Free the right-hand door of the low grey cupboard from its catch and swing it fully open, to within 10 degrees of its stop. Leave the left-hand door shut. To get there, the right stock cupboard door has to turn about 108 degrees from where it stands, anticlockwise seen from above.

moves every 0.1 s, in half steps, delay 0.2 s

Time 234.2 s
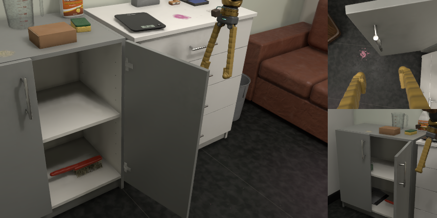C531 R559652574489597480422504562080

hold
hold
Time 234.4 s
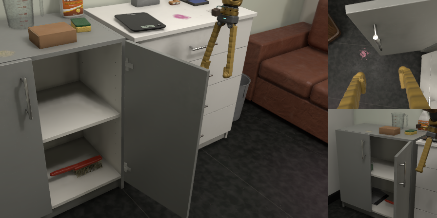C531 R559652574489597480422504562080

hold
hold
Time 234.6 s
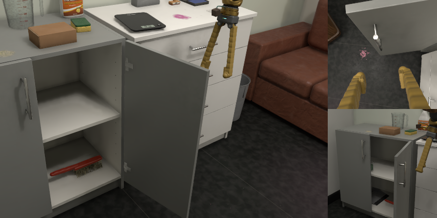C531 R559652574489597480422504562080

hold
hold
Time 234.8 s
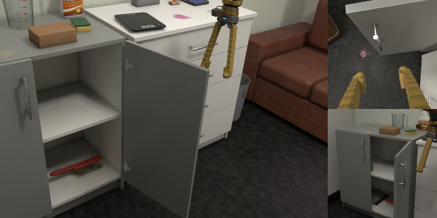C531 R559652574489597480422504562080

hold
hold
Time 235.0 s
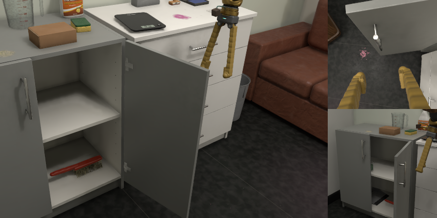C531 R559652574489597480422504562080

hold
hold
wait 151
done
